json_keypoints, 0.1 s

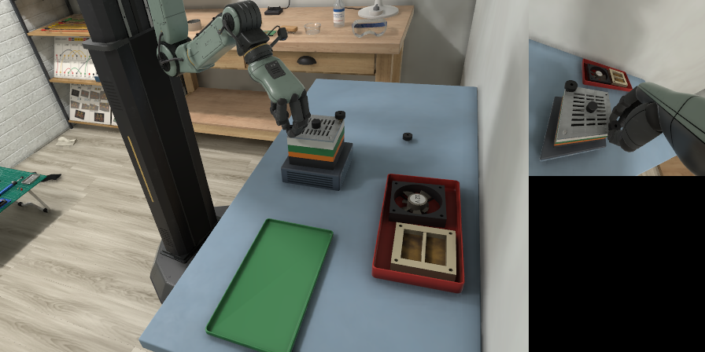R 470 -109 154, 0 1 -100, 90 -44 -1, 15, tips 19 39 148, 31 73 149, 7 74 149, -13 50 69. Camera 876 -818 623, -46 66 -60, 86 50 -12
{"arm": {"points": [470.5, -109.9, 273.8, 454.2, -101.0, 153.9, 486.1, -116.6, 153.7], "thumb": [18.6, 39.0, 148.2], "index": [30.7, 73.4, 149.3], "middle": [7.4, 73.7, 149.4], "ring": [-13.3, 50.4, 69.0]}}

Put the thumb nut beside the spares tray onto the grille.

{"arm": {"points": [471.4, -109.1, 274.7, 463.8, -102.2, 154.8, 478.7, -115.6, 154.7], "thumb": [20.5, 52.2, 144.1], "index": [29.5, 68.3, 147.5], "middle": [7.3, 67.1, 146.5], "ring": [-13.3, 50.8, 67.9]}}
